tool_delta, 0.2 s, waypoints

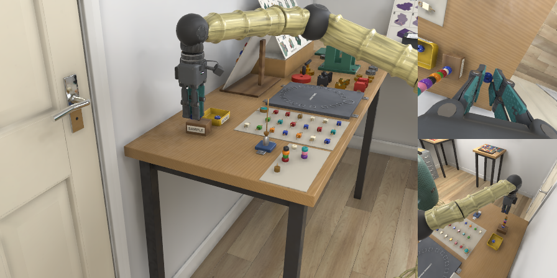R -49 455 1136, -1 100 1, -38 0 -92, 18. Base. Camera 569, 0 43 90, 100 1 0

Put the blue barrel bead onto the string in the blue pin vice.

R546485477500501490496 B500500500
